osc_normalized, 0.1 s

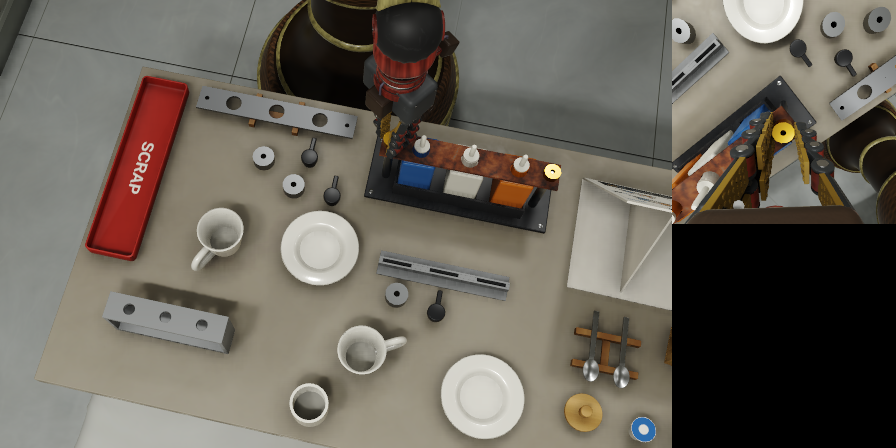R 476 351 154, 0 0 -100, -23 -97 0, 22. Camera 965 582 1221, -29 -19 -94, -57 82 0

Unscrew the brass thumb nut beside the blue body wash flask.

[0.000, 0.000, 0.000, 0.000, 0.000, 0.337, 0.75]
